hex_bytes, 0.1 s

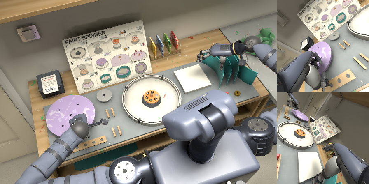R 319 1020 885, -23 97 8, -92 -25 31, 96, tips 15 -12 123, 24 105 124, 6 106 125, -10 40 66, -21 39 60. L -273 1113 583, -1 100 2, 33 2 -94, 17, tips 17 -24 106, 17 -69 108, 6 -44 74, -10 -40 66, -21 -39 60. Base. Camera 1199, -2 82 58, 100 3 0

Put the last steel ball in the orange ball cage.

8008008008008008000008008008008008008008008008008008008008008008006D585081B7EF800802D1B800800800800800800800800800800800800800800800800800800
